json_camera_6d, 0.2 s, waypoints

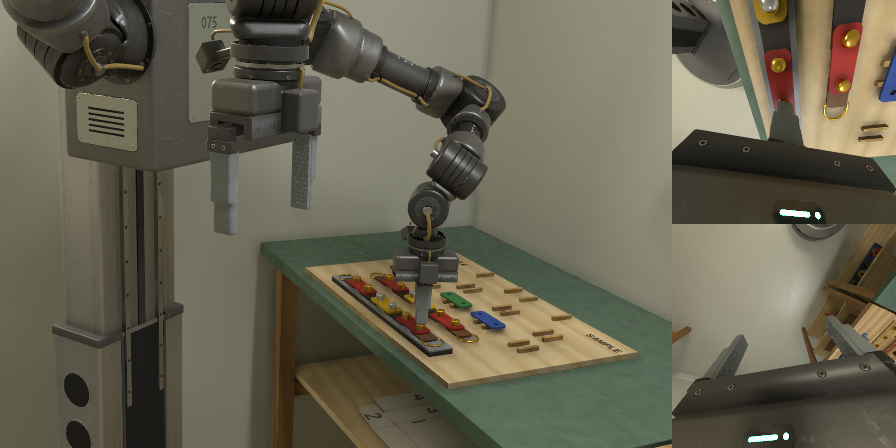R -66 -16 811, -4 96 27, 52 -21 83, 110. L 155 167 1566, -4 96 27, 100 2 7, 0. Base. Camera 627, 5 -96 -27
{"right": {"position": [-0.066, -0.016, 0.811], "rotation": [-0.853, -0.175, 0.491, 0.520, -0.205, 0.829], "gripper": 0.110}, "left": {"position": [0.155, 0.167, 1.566], "rotation": [-0.064, -0.269, 0.961, 0.997, 0.022, 0.073], "gripper": 0.000}, "base": [0.000, 0.000, 0.000]}

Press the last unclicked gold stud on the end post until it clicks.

{"right": {"position": [-0.065, -0.016, 0.811], "rotation": [-0.853, -0.175, 0.491, 0.519, -0.204, 0.830], "gripper": 0.110}, "left": {"position": [0.157, 0.144, 1.561], "rotation": [-0.064, -0.269, 0.961, 0.997, 0.023, 0.073], "gripper": 0.040}, "base": [0.000, 0.000, 0.000]}
